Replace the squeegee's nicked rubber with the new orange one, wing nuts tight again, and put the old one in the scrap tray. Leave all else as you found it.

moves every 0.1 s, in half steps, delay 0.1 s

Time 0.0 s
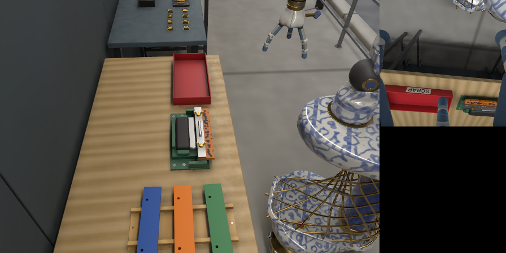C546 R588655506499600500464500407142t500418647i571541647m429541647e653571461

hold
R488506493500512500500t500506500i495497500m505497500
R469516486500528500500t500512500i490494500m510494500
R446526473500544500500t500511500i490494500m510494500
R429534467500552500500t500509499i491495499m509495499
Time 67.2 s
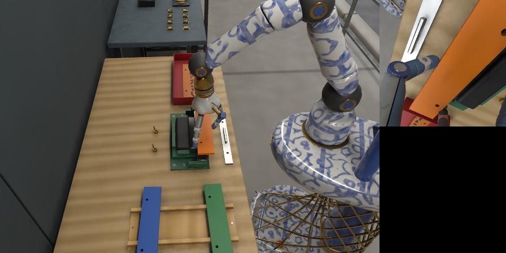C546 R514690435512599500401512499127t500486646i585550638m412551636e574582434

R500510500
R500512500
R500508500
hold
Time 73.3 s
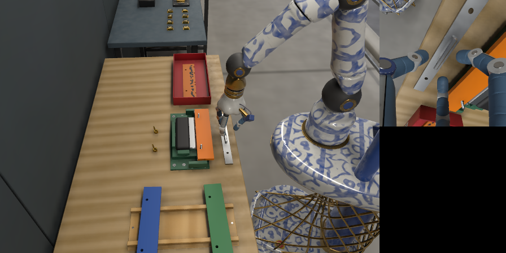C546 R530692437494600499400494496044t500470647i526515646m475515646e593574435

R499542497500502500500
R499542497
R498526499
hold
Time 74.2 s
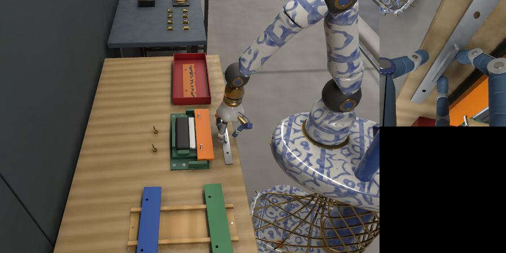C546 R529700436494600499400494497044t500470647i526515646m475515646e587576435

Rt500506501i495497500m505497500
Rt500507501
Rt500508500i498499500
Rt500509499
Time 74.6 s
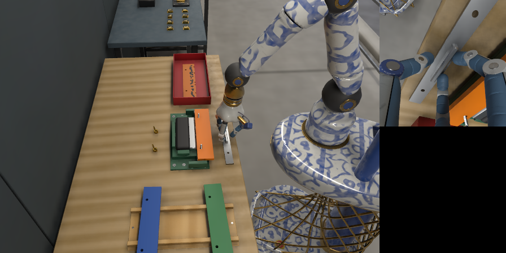C546 R529700436494600499400494497030t500479648i521512646m480512646e587576435

Rt500510498
Rt500511497
Rt500511497
Rt500511496
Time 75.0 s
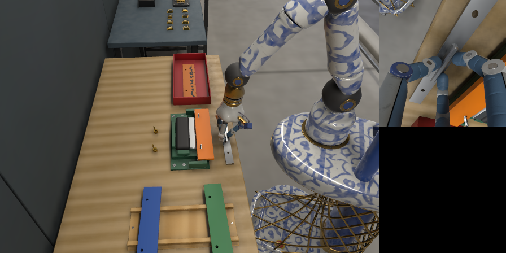C546 R529700436494600499400494497022t500490646i520512646m480512646e587576435

Rt500511496
Rt500512495i500497500m501497500
R500496500t500512494i500494500m501494500
R500486500t500513493i500491500m501491500
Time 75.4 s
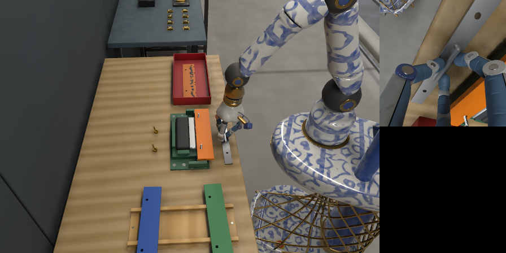C546 R529700436494600499400494497020t500495646i520514647m480515647e587576435

R500470500t500513491i499490498m502489499
R500446500t500514490i497489497m503489498
R498430499
R495436497
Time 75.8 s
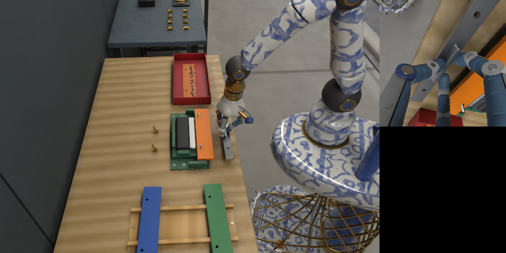C546 R529692436493600499400493497019t500495645i520514647m480514648e592575435

R489452494
R487474495
R490490497
R495500497
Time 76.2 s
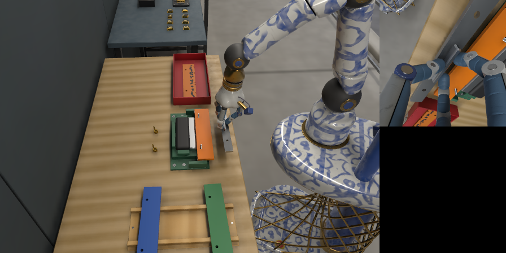C546 R527684435494600499400494497019t500495645i520514647m480514648e597573435

hold
hold
hold
R478498502500502504500
R456498501501502510500
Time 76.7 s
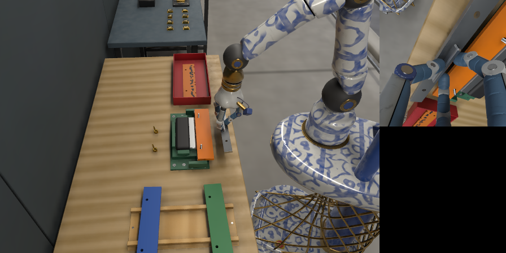C546 R527684435494600499400494497019t500495645i520514647m480514648e597574435

R434500501502500513500
R425500500501500514500
R432500500500500516500
R452502501501500514500
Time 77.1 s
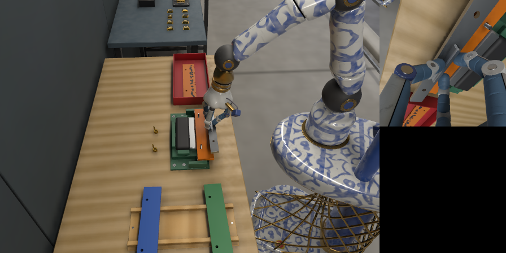C546 R515684435486599500401486498019t500495645i520514647m480514648e590575434

R475502500501500512500
R490502501500502509500
hold
R500500500501500503500
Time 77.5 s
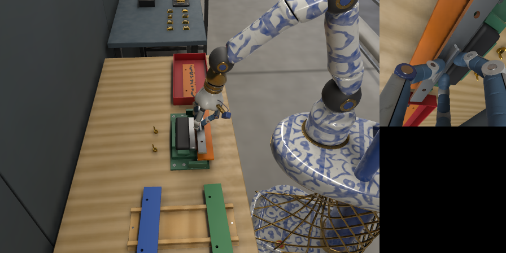C546 R507685435478598501402478498019t500495645i520514647m480514648e587576434

hold
hold
R502502501
R503506499
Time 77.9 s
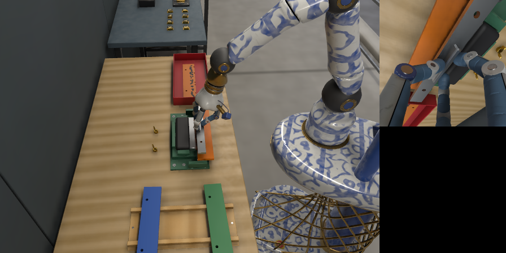C546 R507685435477597501403477498019t500495645i520514647m480514648e588576434

R501508498
R500508500
R500510500
R500510500
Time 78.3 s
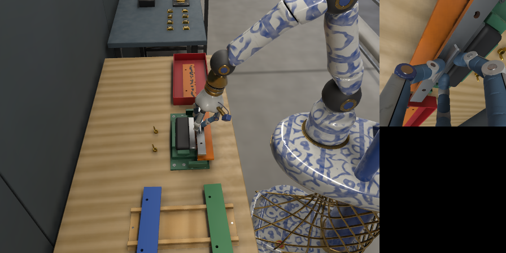C546 R508687435477597501403477498019t500495645i520514647m480514648e587576434

R500506500
hold
hold
hold
R500506500
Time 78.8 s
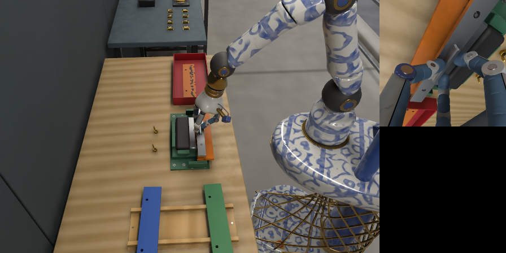C546 R508688435477597501403477498019t500495645i520514647m480514648e586577434

R500512500
R500512500
R500508500
hold
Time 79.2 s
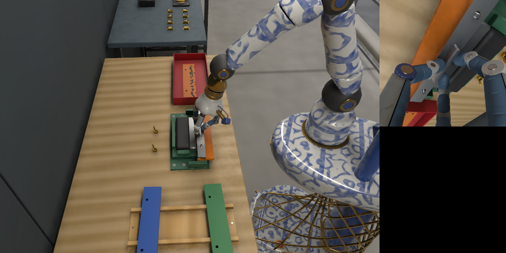C546 R507690435477597501403477498019t500495645i520514647m480514648e585577434

hold
hold
Rt500494499i505503499m494503500
Ri504502499m495503499
hold
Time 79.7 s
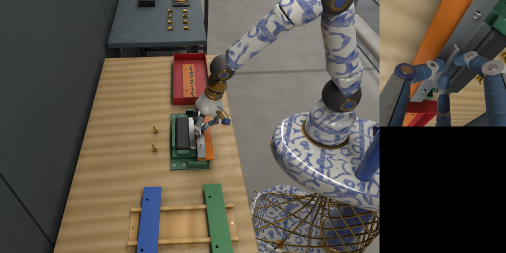C546 R507691435477597501403477498021t500494645i520514647m480514648e584577434

Rt500494499i506503500m494504500
Rt500491501i506503500m495502500
R500502500t500489503i505502501m496501500
Ri503500500m498499499
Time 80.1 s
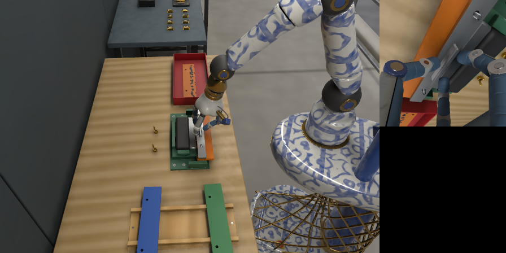C546 R507691435477597501403477498036t500486643i526517646m473518647e584577434

Rt500495502
hold
hold
hold
R499484502t500502500i495497500m505497500
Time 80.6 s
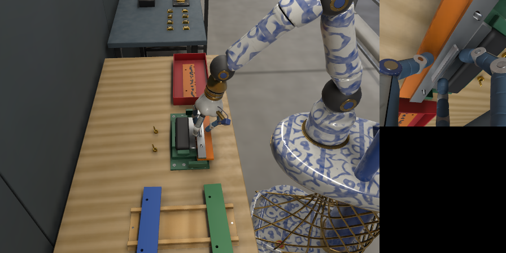C546 R507691435477597501403477498044t500477647i529517647m471517647e584577434

R494470503i490494500m510494500
R469462511500500496500i490494500m510494500
R439466520499500493500t500503499i498498499m502498499
R407480529499500490500t500508497i493496496m507496496
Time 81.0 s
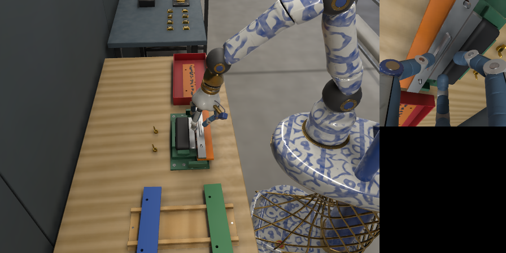C546 R503685436479598501402479498030t500479646i521512647m480512647e585577434

R386492534499498488500t500499500i499500500m501500500
R375500537499498488500t500504499i492496498m508495498
R377504538499500488500t500508497i487492495m513492495
R390516536499500488500t500514493i482489490m518489490
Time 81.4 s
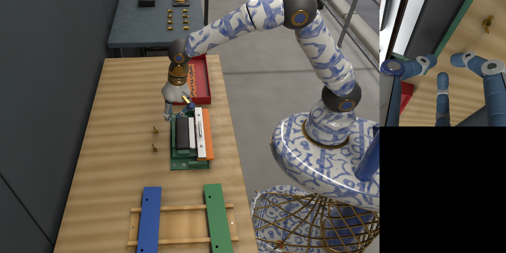C546 R480683443488599500401488497020t500483645i516510645m484509645e566588437

R407532529499500488500t500496502i503501502m497502502
R441542516500498491500t500489505i510506506m489506506
R474542506499498493500t500489505m489507506
R495528502500500496500
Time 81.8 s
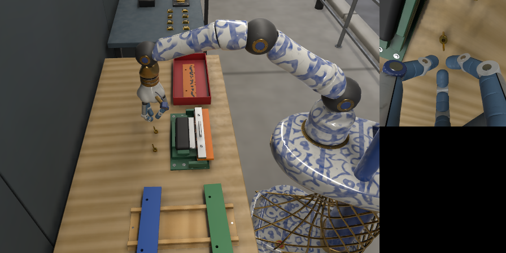C546 R464690448497600499400497497018t500482646i514508645m486508645e546608441

R500516500
hold
hold
hold
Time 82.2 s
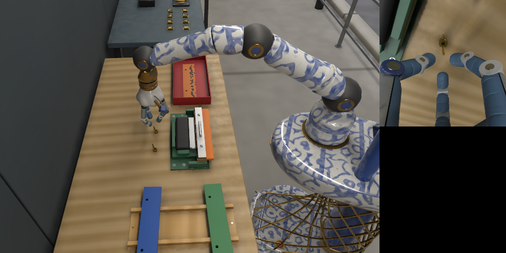C546 R464693448499600499400499497025t500480647i517510647m482510646e544612441

R499522497500498500500
R499544497
R499544497500498500500
R500528500
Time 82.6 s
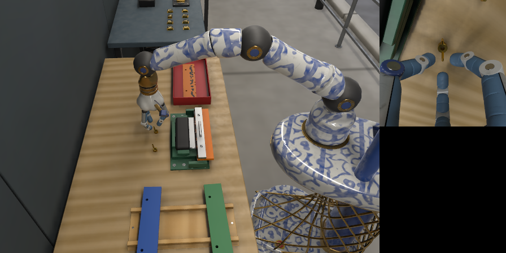C546 R464699448499600499400499496025t500480647i517510647m482510646e543614441

R502512501
hold
hold
hold
Rt500506500i496498500m504498500
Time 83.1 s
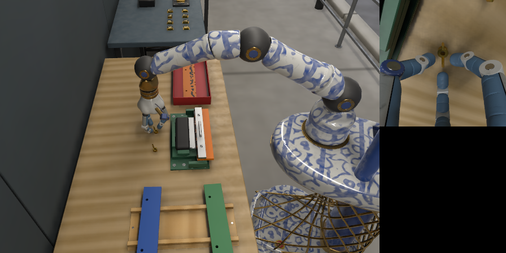C546 R464702448499600499400499496025t500480647i517510647m482510646e542615441

hold
Rt500506500i495497500m504498500
Rt500506500i495497500m504497500
Rt500506500i495497500m504498500
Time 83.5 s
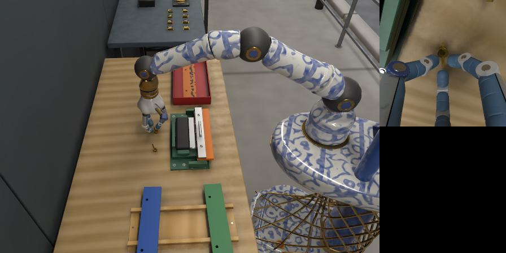C546 R464701448499600499400499496015t500486647i513508647m486508646e542615441

Rt500506500i495497500m504497500
Rt500506500i495497500m504498500
Ri497498500m504497500
Rt500500499i500499499m505497500
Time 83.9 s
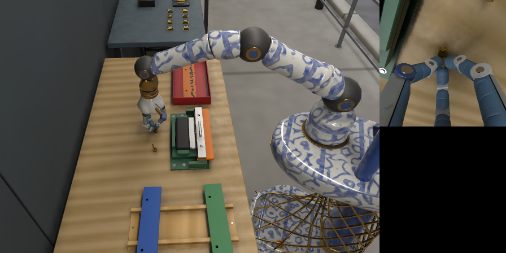C546 R464701448499600499400499496004t500492648i509506648m490506647e542615441

Rm505497500
Rt500504498i496497498m502499499
Rt500509497i491495496m506497496
Rt500513495i486492493m510495493
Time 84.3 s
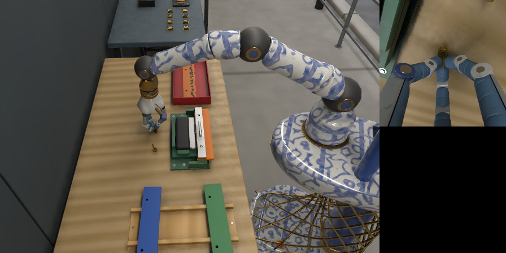C546 R464701448499600499400499496001t500492647i509506647m494503647e542615441

Rt500514493i484490490m512493491
Rt500511495i487490492m509494494
Rt500508495i490491493m507496495
Rm506496496
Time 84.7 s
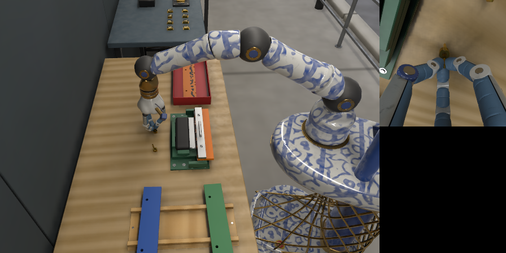C546 R464701448499600499400499496000t500494647i507507647m495503645e542615441

Ri490490493
Rt500509496
R500492500
R500478500
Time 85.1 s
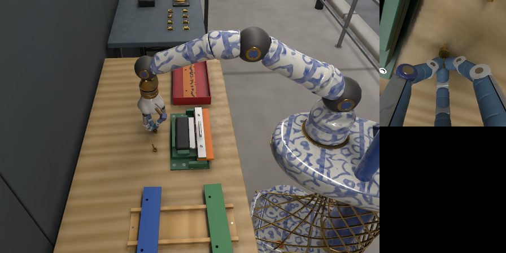C546 R464701448499600499400499496000t500494647i507506647m495503645e542615441

R506454501
R514428503
R546424511
R588444522e572406498
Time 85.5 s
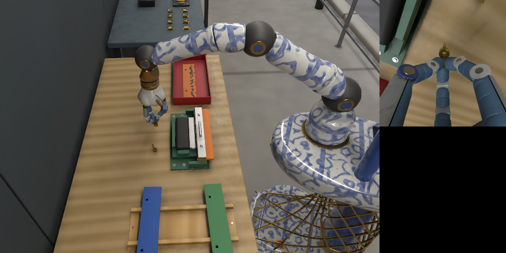C546 R466690448498600499400498495000t500494647i507506647m495503645e545610441

R621470529t500511494i488489492m509495495
R630488529499502497500t500512493i487488491m510495494
R615500528499502497500i486488490m511494493
R586502521t500512493
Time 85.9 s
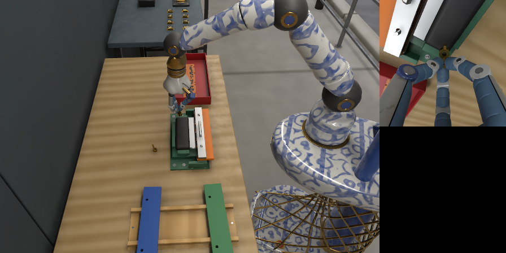C546 R490685454498600499400498496000t500494647i507506647m495503645e562591441

R554502513m510494493
R528500506
R512500502t500510495i488488492m508496495
Rt500509495i490489493m506497496
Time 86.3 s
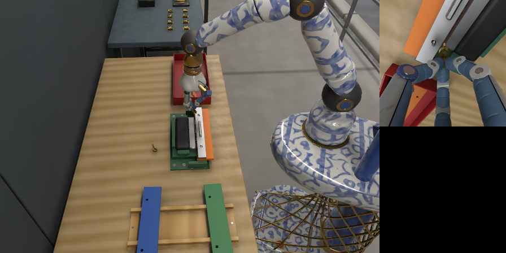C546 R500685457499600499400498496000t500494647i507506647m496503645e571584442

hold
hold
R513504505493500496500
R525508509485500494500
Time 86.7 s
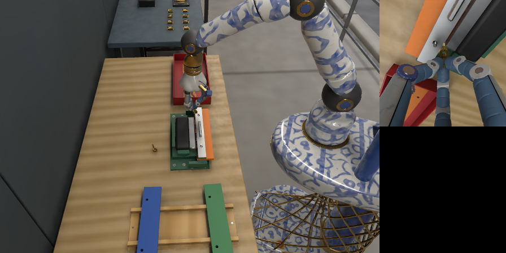C546 R500685457499600499400499496000t500494647i508506647m495503645e571584442

R520510509487500495500
R507508504
R500508500
R500506500
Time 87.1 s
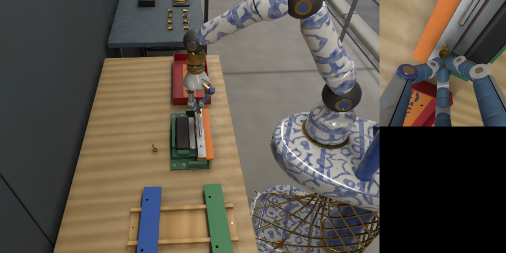C546 R504687458502600492400502496000t500494647i508506647m495503645e571585445

R500506500
R500506500
R500506500m505497497
hold
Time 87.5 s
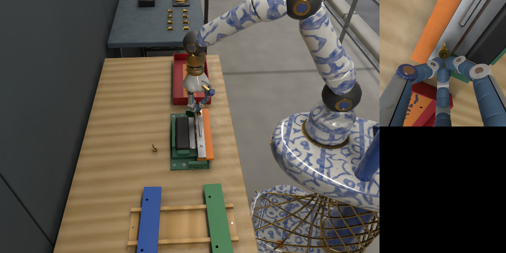C546 R504689458502600492400502496000t500494647i508506647m495503645e570585445

Ri489488492m506497497
hold
Rt500507497i492492495m504498498
Rt500502499i497497498m501499499
Rt500499500i501500500m499500500
Rt500499500i501501500m499501500
Rt500498500i502501500m498501500
Rt500498500m498501500
Rt500493499i505502499m495503500
Rt500489499i508503499m490505500
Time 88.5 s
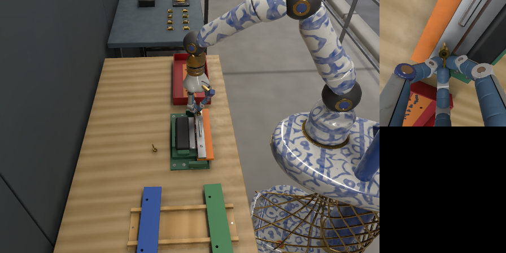C546 R504689458502600492400502496004t500491647i510508648m493504646e570585445

Ri506502500m492504501
Rt500495500i504501500m494503501
Ri501500500
hold
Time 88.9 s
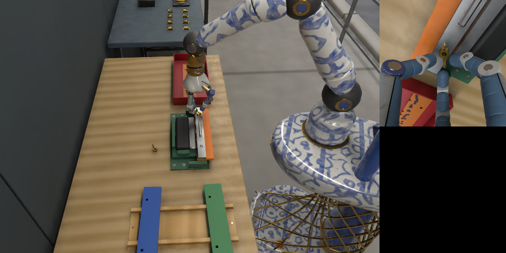C546 R504689458502600492400502496021t500481647i516510647m485509646e570585445

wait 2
R496484498t500499500i501501500m498501500
R489472492
R467472473502500501500
R441480453t500499500i501500500
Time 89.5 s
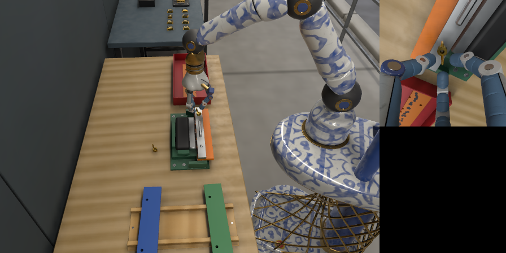C546 R503686457502600492400502496024t500480647i517510647m483510646e571585444

R416490432504502502500
R402498420504502502500
R396500415505500503500
R396502415505500503500
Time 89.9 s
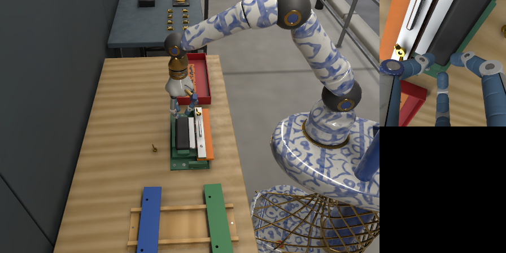C546 R487683445502600494400501497025t500479647i518510647m482510646e561591440

R404516421504502505500
R420530434503502504500
R448542458503500504500
R476544480503500504500
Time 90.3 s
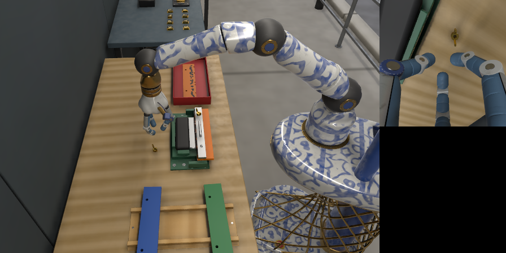C546 R468686428501600497400501498025t500479647i518510647m482510646e547607432

R495532497503500504500
R500516500
R500506500
hold
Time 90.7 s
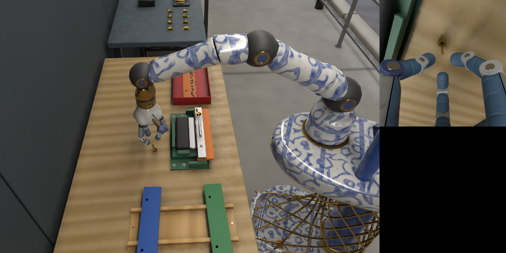C546 R465693426499600499400499498025t500479647i518510647m482510646e544611430

hold
hold
R500522500500496500500
R502542501500492500500
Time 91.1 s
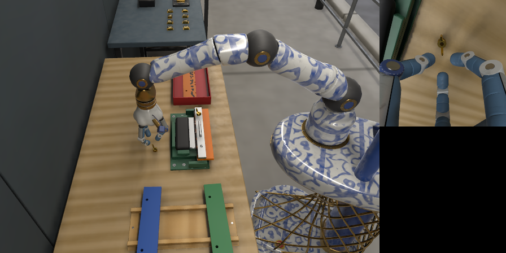C546 R465694426499600499400499498025t500479647i518510647m482510646e544611430

R500542500
R500528500
R500514500500498500500
hold
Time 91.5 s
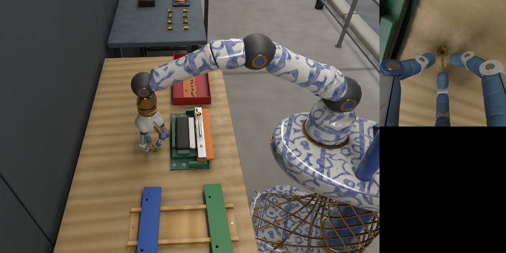C546 R465701426499600499400499494025t500479647i518510647m482510646e543614430

hold
Rt500503500i497498500m502499500
Rt500505500i495497500m504498500
Rt500505500
Rt500505500i495497500m504498500
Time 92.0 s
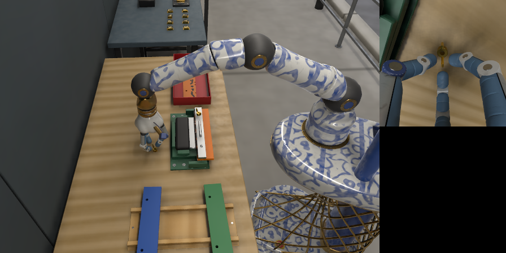C546 R465701426499600499400499494019t500483647i515509647m484509646e542614430

Rt500505500i495497500m504498500
Rt500505500i495497500m504497500
Rt500505500i495497500m504497500
Rt500505500i495497499m504497500
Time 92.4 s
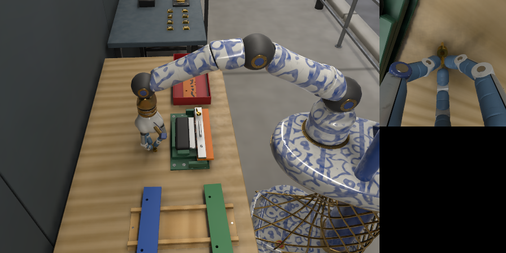C546 R465701426499600499400499494008t500489647i510505647m489507647e543614430

Rm504498500
Rt500500499i499499499m505498500
Rt500499499m505498500
Rt500504498i495497497m503498498
